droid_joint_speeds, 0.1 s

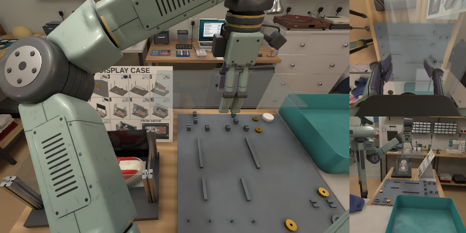R joints -9 119 59 101 53 111 12, 462 -307 309, 0 -1 -100, 88 -48 0, 74. Torso joints 617. Base. Head -29 41. Camera 230 -40 534, 66 -36 -66, -48 -88 0

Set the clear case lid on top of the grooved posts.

[-0.56, -0.20, -0.27, 0.24, -0.04, 0.21, 0.18, 0.47, 0.000, 0.000, 0.000, 0.00, 0.00, 0.00]
